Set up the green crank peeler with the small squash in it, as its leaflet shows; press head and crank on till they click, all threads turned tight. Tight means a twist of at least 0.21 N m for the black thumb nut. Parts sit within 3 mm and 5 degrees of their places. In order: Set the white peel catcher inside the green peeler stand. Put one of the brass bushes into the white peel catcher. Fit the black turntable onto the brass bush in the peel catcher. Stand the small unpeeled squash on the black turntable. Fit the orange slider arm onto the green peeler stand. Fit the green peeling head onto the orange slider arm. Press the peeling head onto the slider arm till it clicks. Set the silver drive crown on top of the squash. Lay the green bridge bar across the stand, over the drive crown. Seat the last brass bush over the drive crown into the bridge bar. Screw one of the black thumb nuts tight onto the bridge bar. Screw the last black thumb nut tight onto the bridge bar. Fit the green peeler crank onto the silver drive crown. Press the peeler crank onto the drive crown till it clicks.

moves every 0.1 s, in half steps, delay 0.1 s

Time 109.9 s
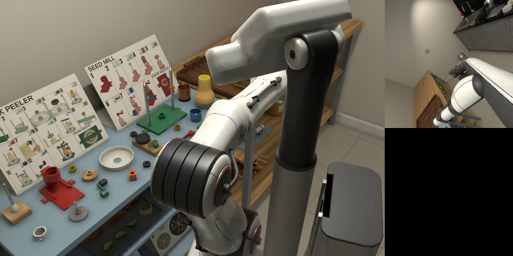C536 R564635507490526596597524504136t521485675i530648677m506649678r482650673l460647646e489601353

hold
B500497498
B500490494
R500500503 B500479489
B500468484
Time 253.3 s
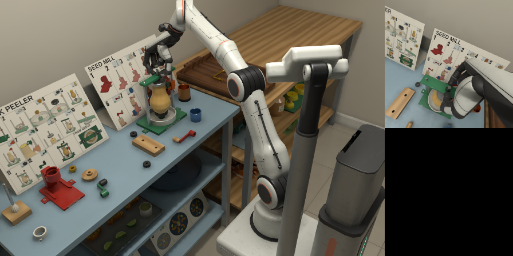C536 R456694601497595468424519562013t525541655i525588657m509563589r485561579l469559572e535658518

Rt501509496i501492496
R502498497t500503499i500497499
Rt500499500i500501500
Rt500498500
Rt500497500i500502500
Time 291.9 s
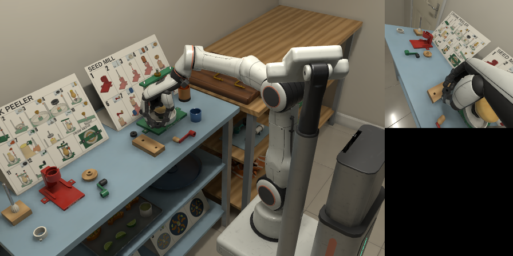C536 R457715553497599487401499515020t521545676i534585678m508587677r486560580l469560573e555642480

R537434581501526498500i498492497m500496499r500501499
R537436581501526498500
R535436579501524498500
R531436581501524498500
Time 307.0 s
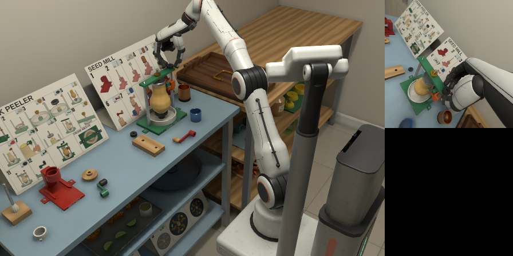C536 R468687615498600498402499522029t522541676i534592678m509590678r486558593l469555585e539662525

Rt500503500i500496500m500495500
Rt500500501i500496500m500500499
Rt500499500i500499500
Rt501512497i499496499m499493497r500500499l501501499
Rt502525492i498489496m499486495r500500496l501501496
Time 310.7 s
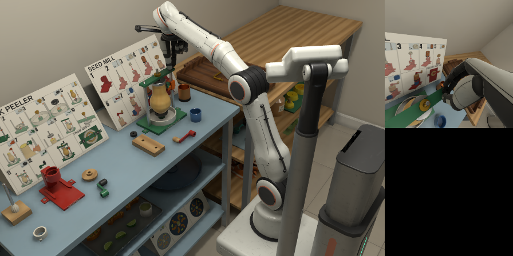C536 R468687615498600502514499599019t520546676i533586677m510585677r485561580l469559572e534651504

R502496497501532498500
R504496498500522497500t505536486i497483494m498481491
R504496498498512499500
hold
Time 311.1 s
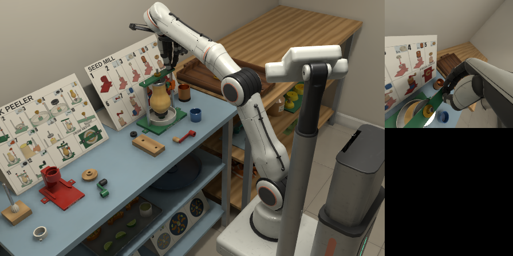C536 R468687615499600503534498594019t519546676i534586677m509585677r485561580l469559572e529654507

hold
R504496498500510500500
R504496498500520500500
R504496498498530499500
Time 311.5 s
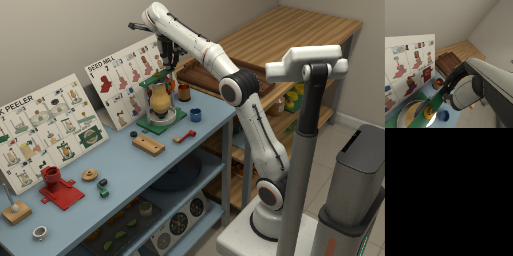C536 R468687615499600503539498592019t519546676i534586677m509586677r485561580l469559572e528655508

R504496498498536499500
R504496498498532499500t507536486m499480490
R504496498498524499500
R505496496498514499500
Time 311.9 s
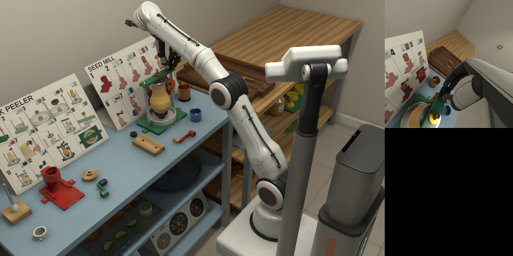C536 R468687615499600503559498580019t517546676i533585677m510586678r485561580l469559572e521662514

R505496496t511536486m498479490
hold
hold
Rt506519494i499492497m499489495
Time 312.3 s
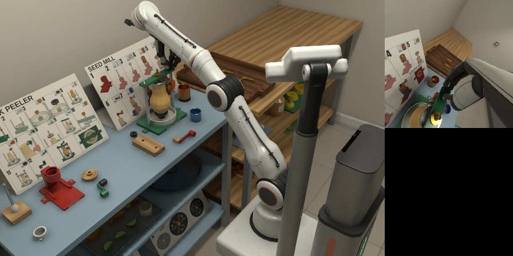C536 R468687615500600502562498578019t518546676i534585677m510586678r485561580l469559572e518665516

Rt499500500i500499500m501500500
Rt499499500i500501500m500501500
Rt499499500i499502500m500502500
Rt500499500i499502500m500502500
Rt500498500i500502500m500503500
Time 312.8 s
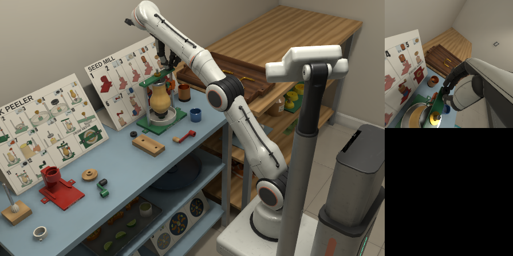C536 R468686615500600503563498578023t517543676i534587677m510588678r485561580l469559572e518665517

Rt502493500i500507500m500507500r500500504l501498504
Rt503495500i500508500m499506500r500499506l500498504
Rt503497500i500505500r501495507l501498508
Rt502500500r500498507l501498506
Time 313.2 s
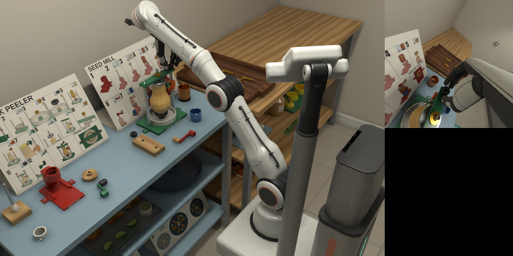C536 R468687615500600502563498578035t519538676i534594677m510594678r485560583l469557575e518665517

Rr500501505l500500504
Rr500501505l500500502
Rt501500501l501500503
Rr500498503l501500502
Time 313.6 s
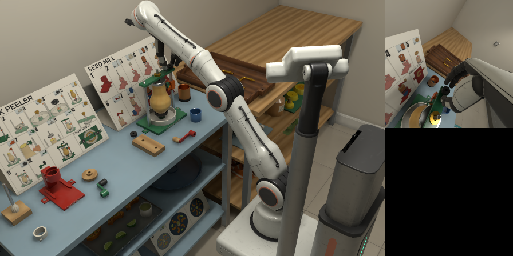C536 R468687615500600502563498578036t520538676i534595677m509595678r486559590l469556581e518665517

Rl501500502
Rl500499501
hold
R503498500
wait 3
R503496500500492500500t500498500i500502501m500502500
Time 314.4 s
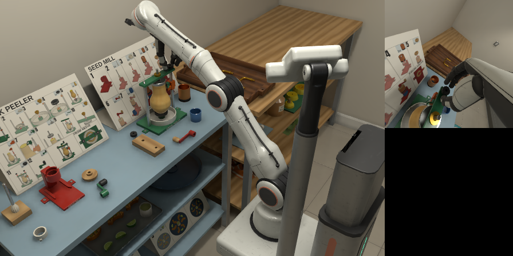C536 R468687615500600502563498578036t521538677i534595677m509595678r486557594l469555584e518665517

R503496500500484500500
R503494500502474501500
R501496498502466501500
R502496497502458501500
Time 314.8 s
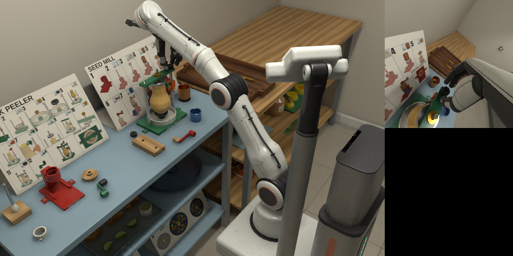C536 R468687615500600502553498585040t521536677i534597678m509597678r486557594l469555584e522661513

R501496498502452501500
R503496500502450504500
R503496500502446504500
R503496500503446502500
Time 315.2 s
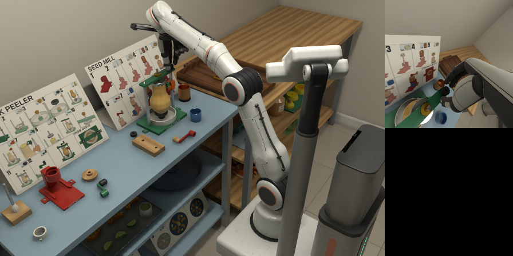C536 R468687615500600501521499598040t521536677i534597678m509597678r486557594l469555584e532653506

R503496500503448502500
R503496500500452503500
R503496500500456503500
R503496500500460503500
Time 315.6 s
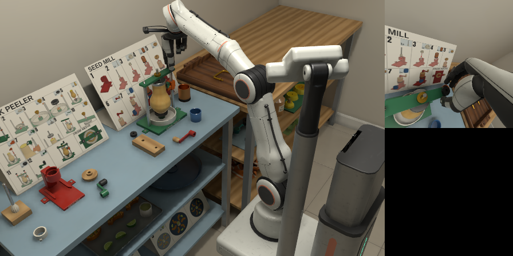C536 R468686615499600500478499597040t521536677i534597678m509597678r486557594l469555584e540649502

R503496500500462503500
R503496500502464504500
R503496500502464501500
R503496500502464501500
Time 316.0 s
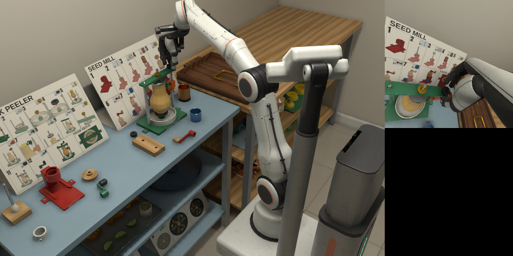C536 R469686615498600500451499587040t521536677i534597678m509597678r486557594l469555584e542649503

R503498500500466503500
R503500500499466502500
R501498498499464502500
R501498498499464502500
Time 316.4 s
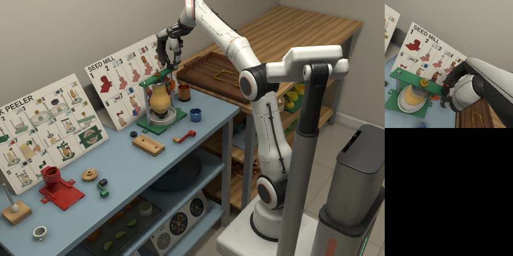C536 R469686615498600500432499573040t521536677i534597678m509597678r486557594l469555584e542650506

R503498500499466502500
R503498500499464502500
R501498498500462500500
R501500498500460500500
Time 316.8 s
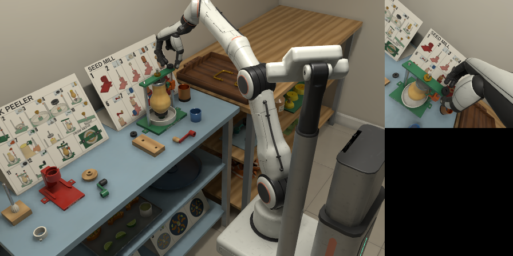C536 R469686615498600499414498552040t521536677i534597678m509597678r486557594l469555584e542654513

R501500498499462502500
R503500500497470500500
R502500497498480499500t500505500i500496500m500497500
R502502497498490499500t500507500i500493500m500495500
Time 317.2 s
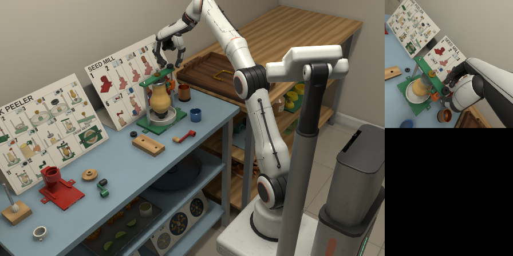C536 R469686616498600499403498526040t521536677i534597678m509597678r486557594l469555584e539660523

R502504497m500495500
R501502498t500506500i500493500m500495500
Rt500505500i500493500m500495500
Rt500505500i500498500m500495500
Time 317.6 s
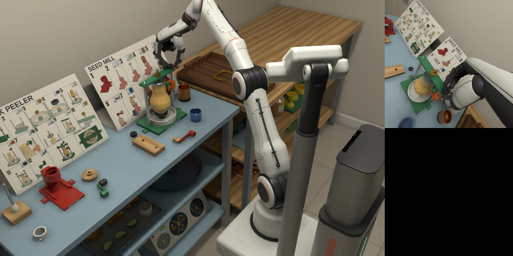C536 R469687615498600498402499522027t521543677i534591679m509592678r486557594l469555584e539662526

Rt500501500m500495500
Rt500503499i499495499m500499500
Rt502517495i498488497m499493497r500501498l501501498
Rt503529490i497482494m499488494r500500496l501501496
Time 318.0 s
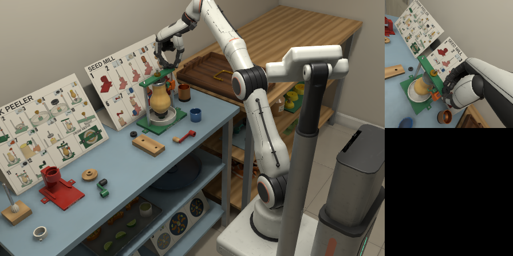C536 R469687615498600498402499522022t521545677i534588679m509588679r486557594l469555584e539662526

Rt503530489i497482494m499487494r500500496
R501498498502502501500t503531489i497482494r500500496l501501496
R501498498502510501500i497482494m500487495r500500496l501501497
R501498498500522500500t504533487i496481493m500486494r500501496l501501497
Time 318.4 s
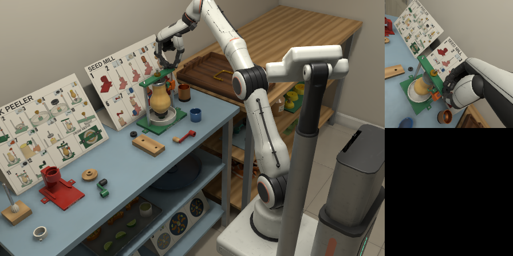C536 R469687615498600498403498523018t521547677i534587679m508586677r486557588l470557579e539661525

R501498498500536500500t504534487r500501496l500501497
R502498497500548500500t506534487i496481493r500501496l500501497
R503498500501552498500t508538485i496479493m499484493r500501496l500501497
R504498501503554500500t511540483i496478492m498481491r499501496l500501497
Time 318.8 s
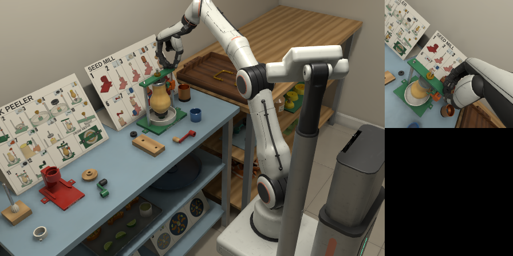C536 R468687615498600498414499550017t515548676i535585678m509587678r486558584l470558575e541655516

R504498501503554500500t513540483i495479492r499501497l500501497
R504498501501554498500t515540483r499502498
R504496501501554498500
R504496501502554497500t517539484r500502499
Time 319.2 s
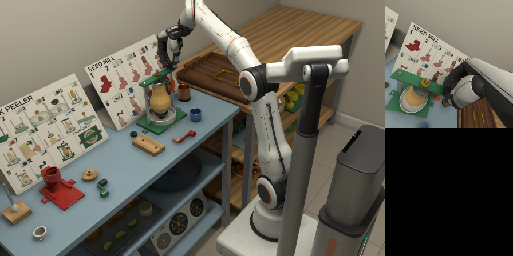C536 R468687615497600498440499580016t513549676i535584678m508587678r486559580l469559572e542650505

R506496502502554497500
R506496502501554498500t520539484m500480491
R501496498501554498500t520539483i494478491m500486493
R501496498500552497500
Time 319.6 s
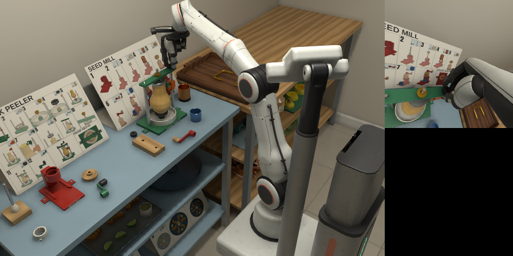C536 R469687615497600500475499597013t512550675i535585678m508583676r486561580l469559572e541648501

R501496498500544497500t523539483i494477491m500487494
R501496498500532497500
R503496500500520497500t526539483
hold
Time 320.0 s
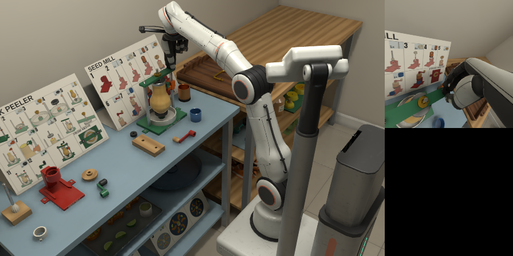C536 R469687615497600502502498600013t510550675i535585678m508583676r486561580l469559572e537650502

Rt527540483
hold
Rt520531488i496482493m499490495
Rt508511498i498494498m500496499
Rt500499500i500501500m500501500
Rt500499500i499502500
Rt501498500i499502500m500502500
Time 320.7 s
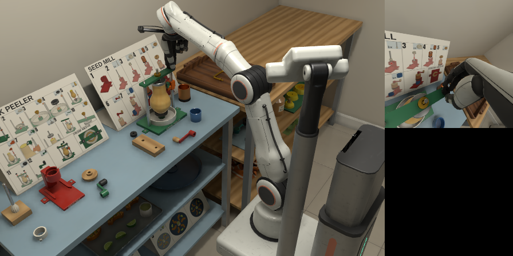C536 R469687615498600502504498600015t509549675i536585678m508584677r486561580l469559572e536650503

Rt501499500i499502500m500502500
R501498496t503495500i500504500m500505500r500499502l500499502
Rt509494501i499503500m500505501r500496504
Rt511495501i499502499m500503501r500497508l501497507
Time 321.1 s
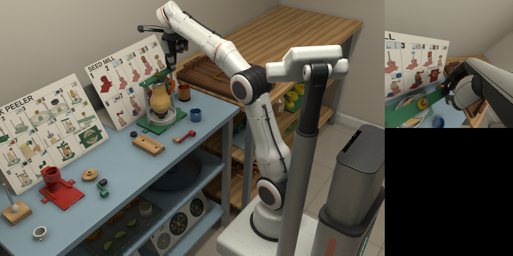C536 R469687615498600502505499600021t510546675i535589679m508587676r486560580l469559572e536650503

Rt508499501i499500499r500499506l501498505
Rt504498501i500502500m500503501r500500504l501497505
R501490498t501497500i500504500m500505500r500500503l501498504
R501478498500498500500r500500503
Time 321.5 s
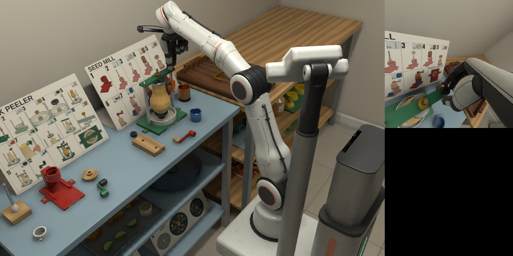C536 R469687615498600501505499600028t520541676i534591678m508590678r486558587l469556579e536650503

R503464500t501498500r500500503l501500503
R504456498500498500500r500500503
R502460497r500500503l500501502
R501474498
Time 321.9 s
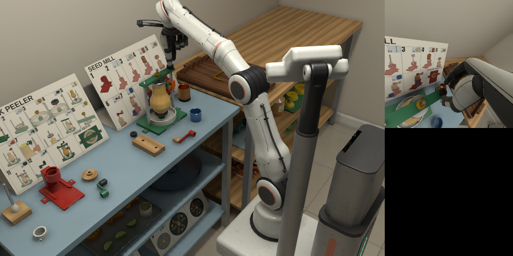C536 R469680615498600501504499600036t521538677i534595678m508595677r486557591l470555583e534651505

R500488500l500501501
hold
hold
hold
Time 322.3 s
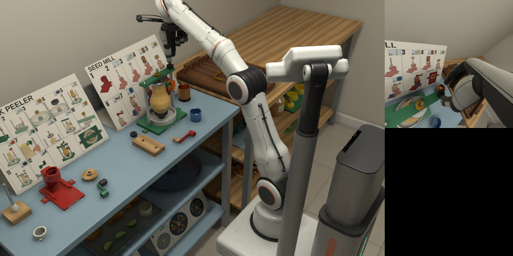C536 R469677615498600501503499600036t521538677i534595678m508595677r486557593l470556584e533652506

R508498489500502500500t500498500i500502500m500502500
R516500475502506501500
R520502450502514501500
R517506428500520503500
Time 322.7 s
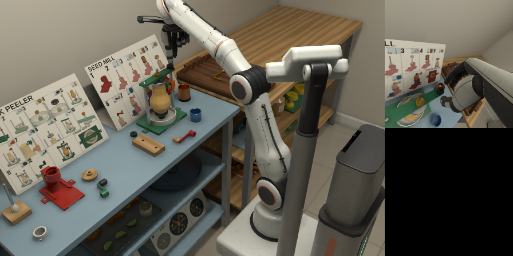C536 R471677610498600502509498600039t521536677i534597678m509597677r486557593l470556584e537649500

R502512411500524503500
R482518404499526502500
R464526405500526500500
R453528409500524500500
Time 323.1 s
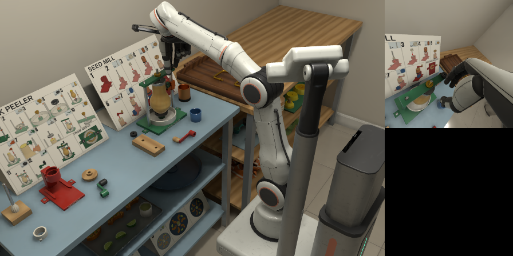C536 R469681593495600504525498597040t521536677i534597678m508597677r486557593l470556584e542645490

R447526415497522500500
R444528418497522500500
R443534419499522502500
R442540424499524502500
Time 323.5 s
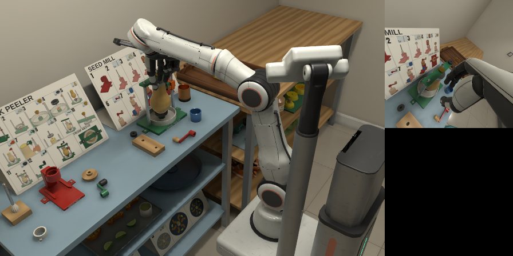C536 R456688572495600506544497590040t521536677i534597678m508597677r486557593l470556584e537646486

R442552434498526503500
R441568448498526503500
R448580469500526503500
R455590486500526503500
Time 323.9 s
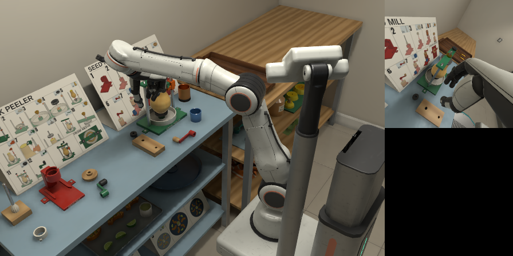C536 R445699562494599508559497581040t521536677i534597678m508597677r486557593l470556584e530648486

R463594502500524503500
R469594514500522503500
R474586518500520503500
R478574519500518503500
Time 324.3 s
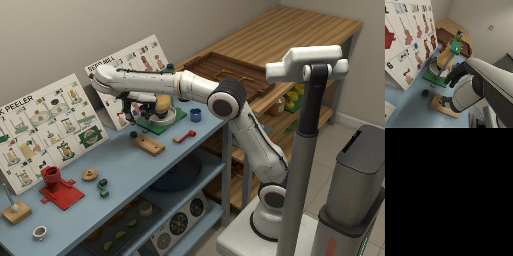C536 R436720563494599511572497569040t521536677i534597678m508597677r486557593l470556584e517654490

R486552512500512503500
R492532507500508503500
R499510504
hold
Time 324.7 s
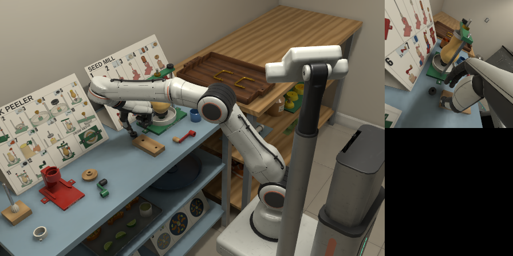C536 R433731565494599512578498562040t521536677i534597678m508597677r486557593l470556584e510660494

hold
hold
R495506506
R488516516
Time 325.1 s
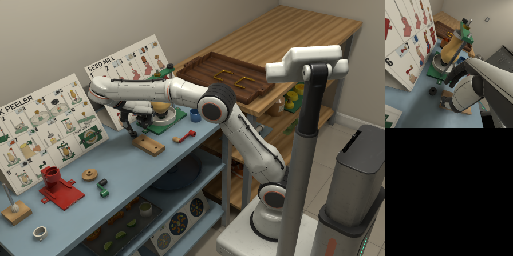C536 R433731566493599512578498562040t521536677i534597678m508597677r486557593l470556584e510660494

R484528525
R481534528
R485534524
R491532516t500504500i500498500m500498500
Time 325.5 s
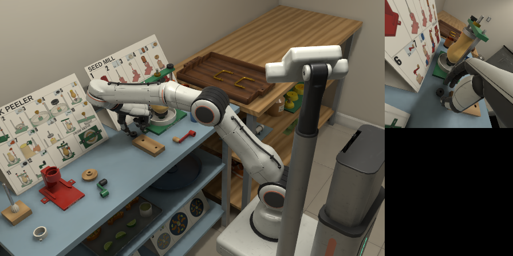C536 R429737571494599511578498562040t521536677i534597678m508597677r486557593l470556584e505665497

R496526509t500506500i500496500m500496500
R499522504i500496500
R500510503t500505500i500496500m500496500
Rt500504500i500496500m500496500
